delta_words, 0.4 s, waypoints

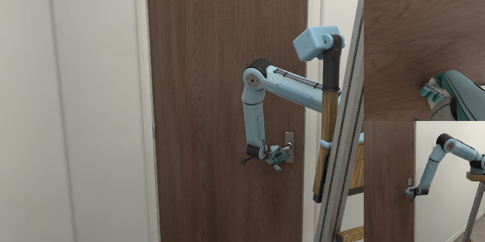R 437 647 1899, 62 76 20, 14 -35 92, 44, tips 15 17 124, 21 76 125, 4 76 125, -12 77 122, -28 80 109. Camera 1576, -1 21 98, 100 4 0

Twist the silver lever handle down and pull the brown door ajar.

R right 10 down 6 near 5 tipnear 2 tipright 5t500500500i500500500m500502501r500500500l500498500
